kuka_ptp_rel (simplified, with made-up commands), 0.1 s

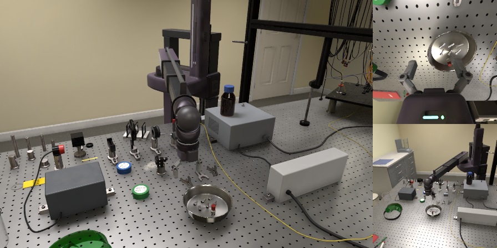R joints -48 256 259 0 -90 -18, 722 735 128, 1 0 -100, -91 41 -1, 69. Torso joints 698. Camera 1282 1195 630, -70 -58 -41, -64 76 1

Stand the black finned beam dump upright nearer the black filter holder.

PTP_REL {A1 1.07, A2 -7.5, A3 -7.5, A4 0.01, A5 0.01, A6 -1.07}
GRIP(69.3)
